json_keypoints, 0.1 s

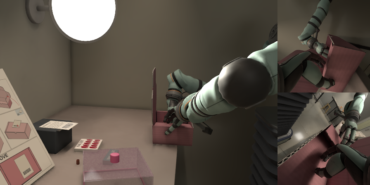R 468 -148 798, 18 -5 -98, -2 100 -6, 30, tips 12 18 104, 18 61 106, 4 61 105. L 472 -43 841, 56 -30 -78, -5 92 -39, 47, tips 13 -8 104, 18 -70 105, 4 -67 105. Base. Camera 424 884 1120, 16 -97 -17, -99 -17 3
{"right": {"points": [446.1, -141.5, 915.5, 468.2, -172.5, 799.0, 467.4, -122.8, 796.3], "thumb": [12.4, 18.3, 104.1], "index": [17.7, 60.5, 105.6], "middle": [3.8, 60.7, 104.8]}, "left": {"points": [405.2, -7.6, 933.7, 470.1, -12.3, 827.4, 473.8, -74.2, 853.7], "thumb": [12.5, -8.2, 104.3], "index": [17.7, -69.7, 105.1], "middle": [3.7, -66.7, 105.0]}, "base": [0.0, 0.0, 0.000]}

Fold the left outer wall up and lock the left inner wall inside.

{"right": {"points": [446.4, -139.9, 907.0, 468.4, -177.2, 791.3, 467.5, -118.2, 787.2], "thumb": [12.6, 18.2, 104.1], "index": [19.7, 79.4, 105.3], "middle": [3.8, 60.4, 104.9]}, "left": {"points": [407.9, -23.0, 932.0, 474.9, -12.7, 828.2, 478.4, -73.0, 843.1], "thumb": [12.5, -12.2, 104.3], "index": [17.7, -67.7, 105.1], "middle": [3.7, -65.7, 105.0]}}
